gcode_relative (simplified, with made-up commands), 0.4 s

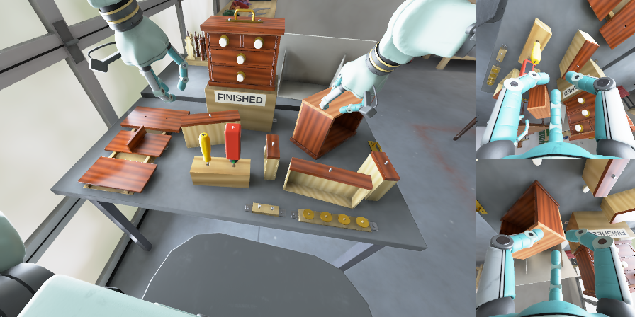R 625 -130 1039, 44 21 -87, 28 89 36, 40, tips 0 -31 146, 23 13 145, -23 13 145. L 485 270 1099, 28 -14 -95, 29 96 -6, 29, tips 0 26 146, 18 -10 146, -18 -11 145. Base. Head 13 47. Camera 103 19 1323, 66 16 -73, 23 -97 0

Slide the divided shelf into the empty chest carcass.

T1 G91 G1 X0.3 Y-2.3 Z-0.5 A0.1 B0.0 C0.0 S49.5
T1 M100 (thumb) 0.0 -1.8 1.3
T1 M100 (index) 5.3 2.5 2.1
T1 M100 (middle) -5.3 2.5 2.1
T2 G91 G1 X0.2 Y-2.4 Z0.5 A0.1 B0.0 C0.0 S26.4
T2 M100 (thumb) 0.0 2.0 2.9
T2 M100 (index) 10.5 -5.7 5.2
T2 M100 (middle) -10.1 -6.0 5.3
M100 (base) -0.9 4.8 1.1
